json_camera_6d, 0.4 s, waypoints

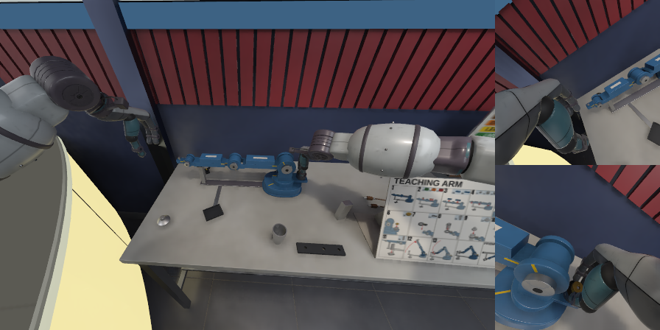R 261 24 791, 0 76 65, 22 -64 74, 25, tips 21 35 153, 30 80 154, 6 80 154. L -349 -70 576, 1 78 63, -5 63 -77, 59, tips 22 -18 153, 30 -97 155, 6 -97 155. Base. Head 3 39. Camera 1482, 0 -78 -63
{"right": {"position": [0.261, 0.024, 0.791], "rotation": [-0.975, -0.146, 0.169, 0.223, -0.636, 0.738], "gripper": 0.025, "thumb": [0.021, 0.035, 0.153], "index": [0.030, 0.080, 0.154], "middle": [0.006, 0.080, 0.154]}, "left": {"position": [-0.349, -0.070, 0.576], "rotation": [0.999, 0.027, -0.044, -0.051, 0.631, -0.774], "gripper": 0.059, "thumb": [0.022, -0.018, 0.153], "index": [0.030, -0.097, 0.155], "middle": [0.006, -0.097, 0.155]}, "base": [0.000, 0.000, 0.000], "head": [0.053, 0.681]}

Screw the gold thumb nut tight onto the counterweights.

{"right": {"position": [0.263, 0.024, 0.791], "rotation": [-0.968, 0.158, -0.194, -0.250, -0.637, 0.729], "gripper": 0.025, "thumb": [0.021, 0.034, 0.153], "index": [0.030, 0.081, 0.155], "middle": [0.006, 0.080, 0.155]}, "left": {"position": [-0.349, -0.070, 0.576], "rotation": [0.999, 0.028, -0.043, -0.051, 0.631, -0.774], "gripper": 0.059, "thumb": [0.022, -0.018, 0.153], "index": [0.029, -0.097, 0.155], "middle": [0.006, -0.097, 0.154]}, "base": [0.000, 0.000, 0.000], "head": [0.053, 0.681]}
